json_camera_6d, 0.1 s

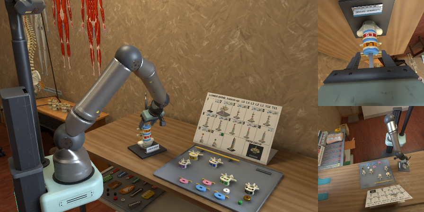R -66 99 1541, -35 58 73, -81 20 -55, 63. Base. Camera 754, -1 -94 -33
{"arm": {"position": [-0.066, 0.099, 1.541], "rotation": [0.465, 0.788, -0.404, -0.813, 0.198, -0.548], "gripper": 0.063}, "base": [0.000, 0.000, 0.000]}

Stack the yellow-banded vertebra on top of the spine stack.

{"arm": {"position": [-0.064, 0.100, 1.538], "rotation": [0.464, 0.788, -0.405, -0.813, 0.197, -0.548], "gripper": 0.063}, "base": [0.000, 0.000, 0.000]}
